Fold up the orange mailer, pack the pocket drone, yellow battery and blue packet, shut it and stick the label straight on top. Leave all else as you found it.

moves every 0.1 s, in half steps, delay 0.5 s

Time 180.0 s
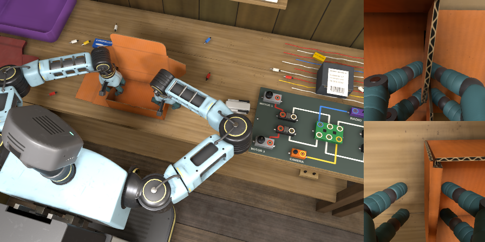C566 R474779397500599512404497527038t518473631i519528631m481527631r481473631e526713335 L419790415501600503404500527000t518506630i519493631m481499629r481512630e347730389

R501498498499500497500
hold
hold
R501500498500500500500
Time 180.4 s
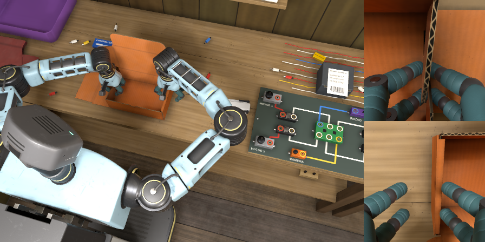C566 R479771398500600501404500527038t518473631i519528631m481527631r481473631e525710337 L419790415501600503404500527000t518506630i519493631m481499629r481512630e347730389

R502502501
R504504501
R503508503502498501500
R502512501
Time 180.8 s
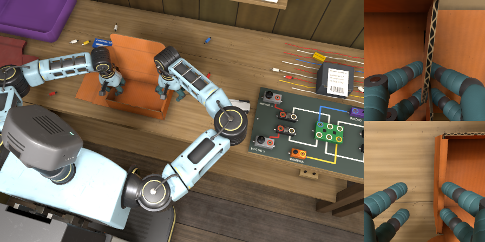C566 R479770398501600500404501527038t518473631i519528631m481527631r481473631e525710337 L419790415501600503404500527000t518506630i519493631m481499629r481512630e347730389

R500516500
R501518498
R501520498
R501522498
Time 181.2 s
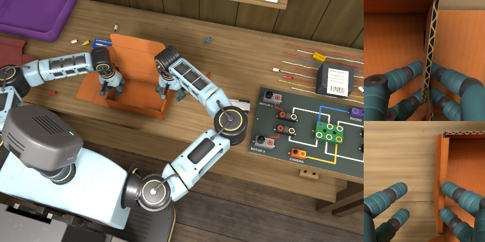C566 R480771398500600500404500527038t518473631i519528631m481527631r481473631e525710337 L419790415501600503404500527000t518506630i519493631m481499629r481512630e347730389

R501526498498500499500
R503528497i500500501
R503530497i500501502
R505528498 L501502498
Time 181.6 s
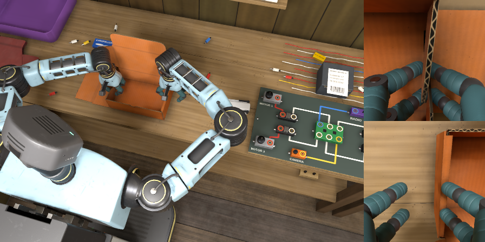C566 R480773398500600501403500526038t518473631i519527631m481527631r481473631e525711337 L419790415501600503404500527000t518506630i519493631m481499629r481512630e347730389

Ri500502502m500502502
Ri500502503m500503502
Ri500503503
hold
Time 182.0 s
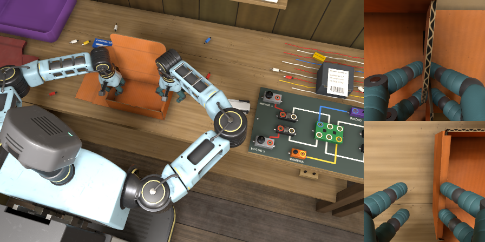C566 R479774399499600501403498526037t518473631i519526630m481526630r481473631e525712336 L419790415501600503404500527000t518506630i519493631m481499629r481512630e347730389

Rm500503502
Ri500503503m500504502
Rm500504503 Lt500491496i501514493m501513492r501486494
Ri500504503 Lt500497499i500505498m500505498r500495498
Lt500501500i500499500m500499500r500501500
Rm500504502 Lt500503500i500497500m500497500r500503500
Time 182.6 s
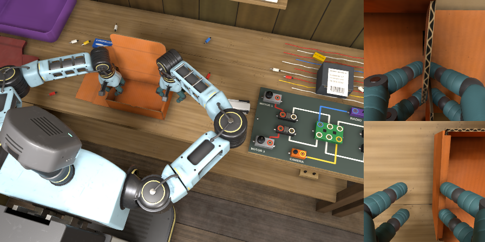C566 R479774399498600501403497526037t518473631i519526630m481526630r481473631e525712336 L419790415501600503404500527000t518506630i519493631m481499629r481512630e347730389

Lt500505500i500495500m500495500r500504500
Lt501518500i500482500m500476500r500517500
Rm500505502 Lt501527500i500473500m500467501r500533499
Ri500505503 Lt500533501i500465500m500460501r500547496
Lt500531500i500468500m500465500r500535499
Lr500517500
Ri500505502 Lr500500501
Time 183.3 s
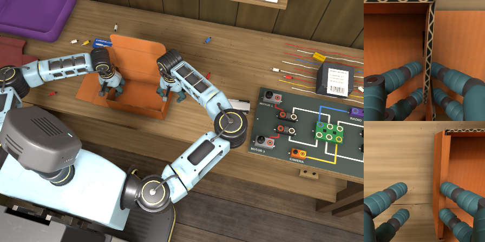C566 R479774399498600501403497526037t518473631i519526631m481526631r481473631e525712336 L419791415501600503404500527007t518511631i519488631m481495630r481517631e347730389

Lr500494501
Rm500505501
Ri500505502
L502494501r500498500
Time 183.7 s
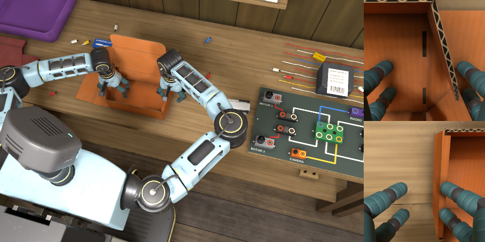C566 R480774399498600501404497526037t518473631i519526631m481527631r481473631e525712336 L419791415501600503404500527087t518552632i519449632m481449632r481562630e347730389

L499468502
L497436501500502500500
Ri500506502 L493412502500504500500
R501522496m500505501 L489404502500512500500
R494506498e489490511 L478420502499536502500
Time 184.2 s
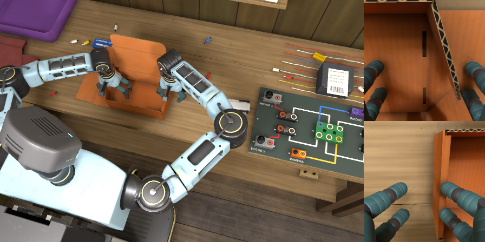C566 R480774399498600501404497526037t518473631i519527631m481527631r481473631e525712336 L419791415501600503404500527094t518555631i519445631m481445631r481557631e347730389

R487490501 L464442503497560503500
R470482506 L455464504497578503500
R459482508i500505501 L449476504497584503500
R464500505i500498499m500498500 L450486502497586503500
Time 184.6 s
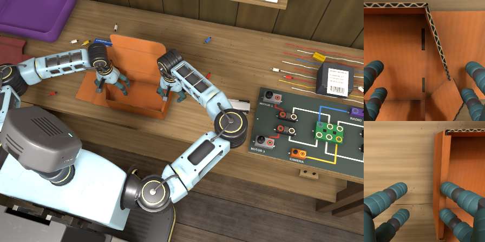C566 R480774399498600501404497526038t518473631i519527631m481527631r481473631e525712336 L419782415501600503404500528094t518555631i519445631m481445631r481556631e346727389

R478528502i500496498m500496499 L452492503497588503500
R492552499 L457498505499588504500
R498558499 L462502509499588502500
R499542497 L464504510499588502500
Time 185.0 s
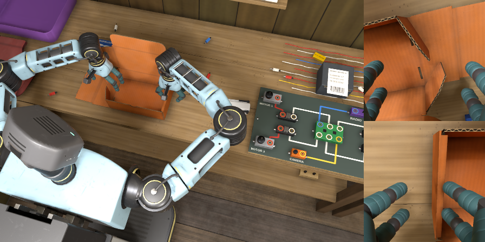C566 R478773399499600500404499526041t518473631i519531633m481530632r481473631e524711338 L414771416501600502415500553094t518555631i519445631m481445631r481555631e341722389

R499522497 L467504509500582500500
L474504505500560500500
hold
hold
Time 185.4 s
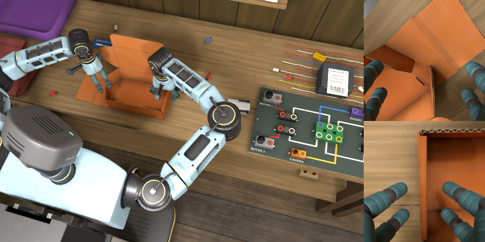C566 R474777400500600500403500526039t518473631i519528631m481528631r481473631e521713341 L405769417500600500457500590094t518555631i519445631m481445631r481555631e334721386

hold
hold
hold
Rt500505500i500495500m500495500r500505500 L492510505500526500500e498498499
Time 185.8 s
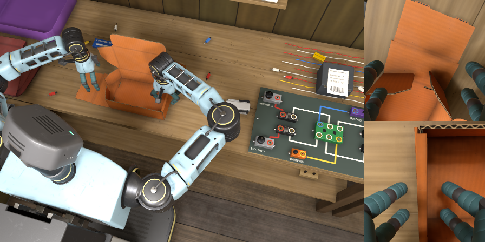C566 R473781400500600500403500526038t518473631i519527631m481528631r481473631e521714341 L400770418500600500495500600094t518555631i519445631m481445631r481555631e331721385

L482526512500548500500e496500499
Rt500505500i500495500m500495500r500505500 L484554513500548500500
Rt500505500i500495500m500495500r500505500 L493574506500532500500
R501502498t500505500i500495500m500495500r500505500 L516578498502516501500
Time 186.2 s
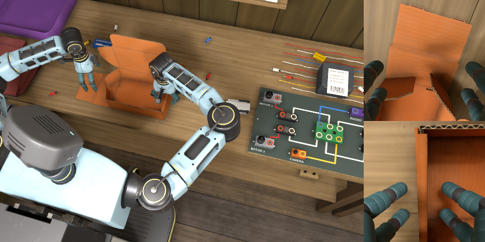C566 R473782400500600500403500526038t518473631i519527631m481528631r481473631e521714341 L400770419500600500501500600094t518555631i519445631m481445631r481555631e331721385

R501504498t500505500i500495500m500495500r500505500 L537564488
R501508498t500505500i500495500m500495500r500505500 L556544483
R501508498t500505500i500495500m500495500r500505500 L568524479
Rt500505500i500495500m500495500r500505500 L571512478
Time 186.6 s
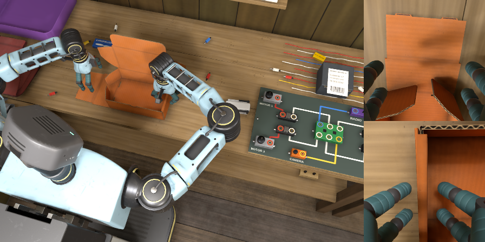C566 R473782400500600500403500526028t518478631i519523631m481523631r481478631e521714341 L398776421500600499522501598094t518555631i519445631m481445631r481555631e330722385

Rt500505500i500495500m500495500r500505500 L571504478
Rt500499500i500495500m500495500r500505500 L568500479
Rt500499500i500495500m500495500r500500499 L565498480
Ri500495500m500495500r500500499 L563498481
